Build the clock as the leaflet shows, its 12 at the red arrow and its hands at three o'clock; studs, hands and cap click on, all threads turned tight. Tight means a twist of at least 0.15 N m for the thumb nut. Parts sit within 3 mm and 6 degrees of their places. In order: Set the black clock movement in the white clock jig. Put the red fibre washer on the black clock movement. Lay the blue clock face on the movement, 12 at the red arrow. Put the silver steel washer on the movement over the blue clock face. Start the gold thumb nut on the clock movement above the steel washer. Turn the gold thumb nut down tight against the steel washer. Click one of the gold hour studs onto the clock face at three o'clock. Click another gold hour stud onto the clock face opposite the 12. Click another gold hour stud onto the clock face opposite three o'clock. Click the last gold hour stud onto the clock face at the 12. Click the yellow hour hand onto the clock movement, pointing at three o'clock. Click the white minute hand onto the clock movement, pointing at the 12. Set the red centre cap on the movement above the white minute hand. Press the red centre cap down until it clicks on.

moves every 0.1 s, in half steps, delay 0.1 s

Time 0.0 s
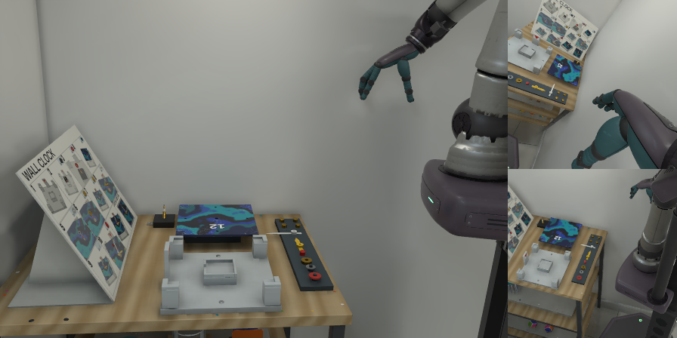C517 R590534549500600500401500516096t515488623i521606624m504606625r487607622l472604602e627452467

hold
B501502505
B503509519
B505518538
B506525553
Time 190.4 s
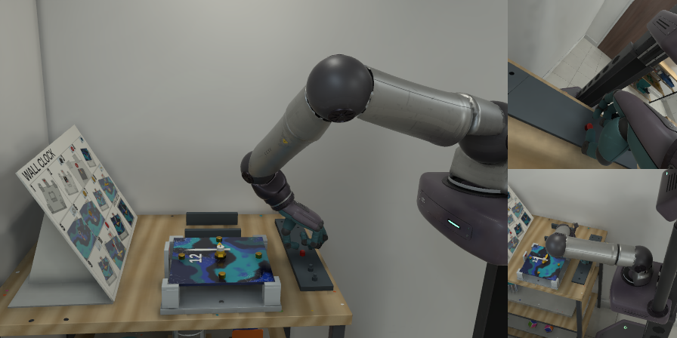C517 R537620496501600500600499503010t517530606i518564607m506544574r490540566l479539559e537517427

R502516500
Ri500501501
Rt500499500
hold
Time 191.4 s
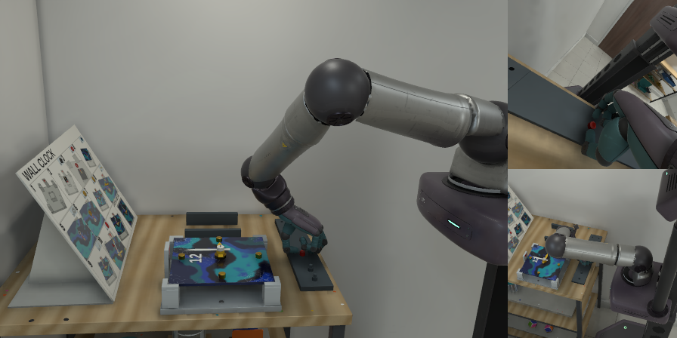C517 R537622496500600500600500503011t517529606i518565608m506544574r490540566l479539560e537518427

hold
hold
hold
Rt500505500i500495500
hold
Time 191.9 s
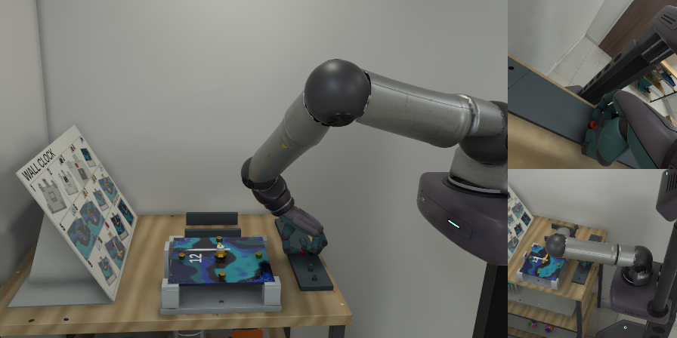C517 R537623496500600500600500503011t517529606i518565608m506544574r490540566l479539560e537518427

Ri500495500
Ri501495500
Rt500501500i500495500
Rt500498499i500499499
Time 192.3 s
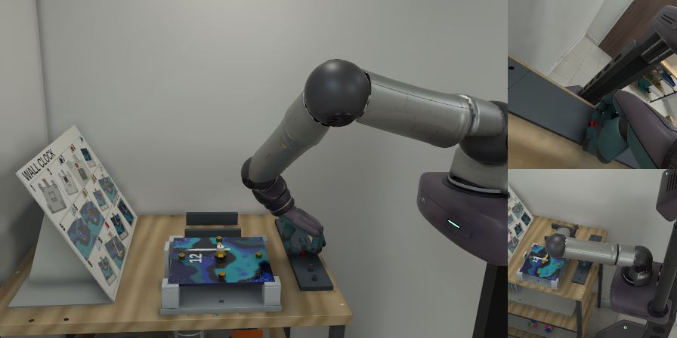C517 R537623496500600500600500503003t517534607i518559608m506544574r490540566l479539560e537518427

Rt501500498i501498498m500500499r500500499l500500499
Rt501503497i501496497m500500497r500500497l501500497
Rt501505498
Rm500500497r500500497
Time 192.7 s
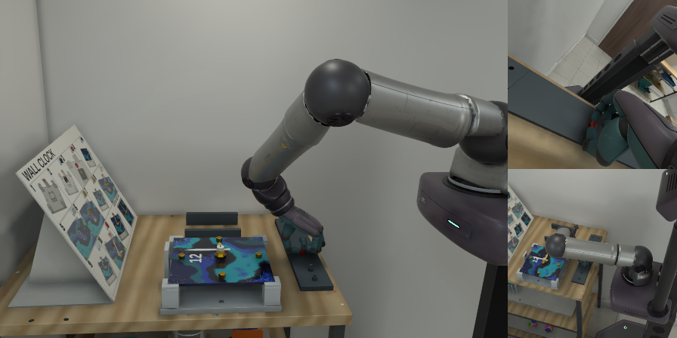C517 R537623496500600500600500503002t518534605i519558607m506544573r490540565l479539558e537518427

R502496502t500505499i501494498m500500497r500500497l501500497
R502490502m500500497r500500497
R502476502m500500497r500500497e505492493
R502462500t501505498i501494497m500500497r500500497l500500498
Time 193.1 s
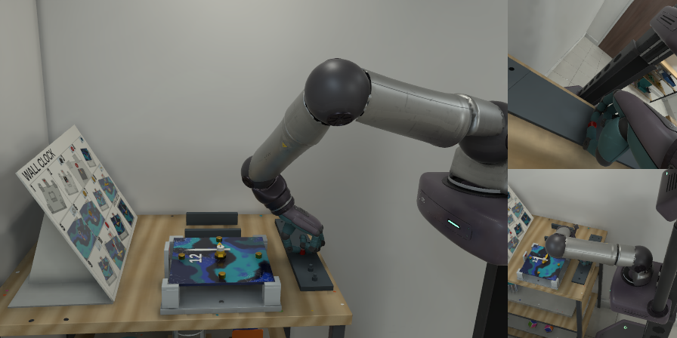C517 R537622496500600500600500503002t518534606i519557608m507544569r490540561l480539555e537518427

R495434495
R481402489m500500497r500501497l500501498
R454392473
R424410454m500500497l500501498
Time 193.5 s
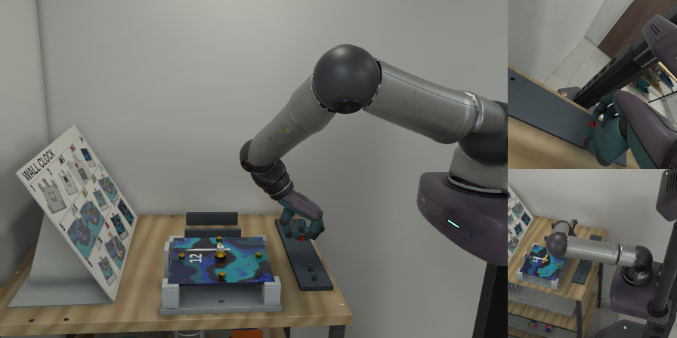C517 R535611495500600500600500503002t518534606i519557608m507544566r491540558l479539553e539513425

R397440435
R378468424m500501498r499501499l500501499
R371486421
R369496419
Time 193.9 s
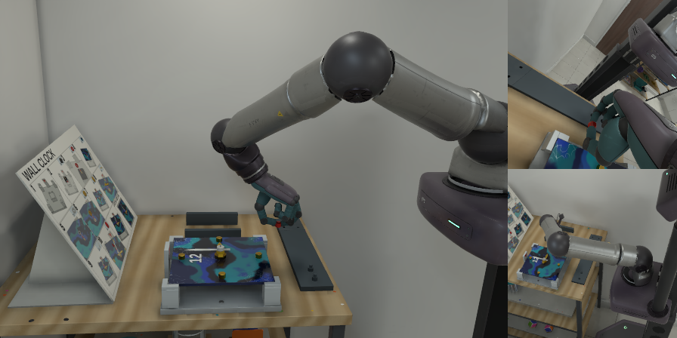C517 R518601484500600500600500503002t518534606i519557608m507544563r490541557l479540551e542508422

R369502419r500502499l500501499
R369508419
R393510433
R434512457
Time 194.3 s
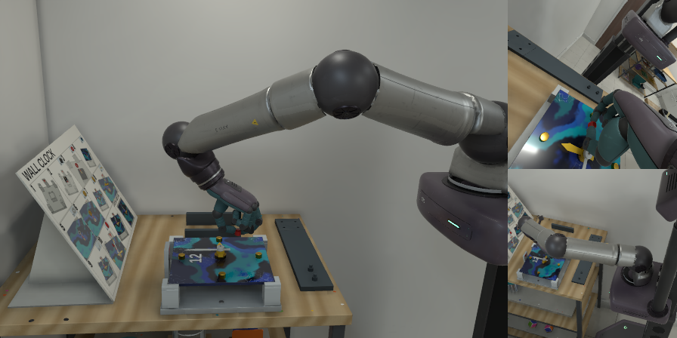C517 R496601471501600501600499503002t518534606i519557608m507545563r490543556l478542551e539515425

R471510481
hold
hold
hold
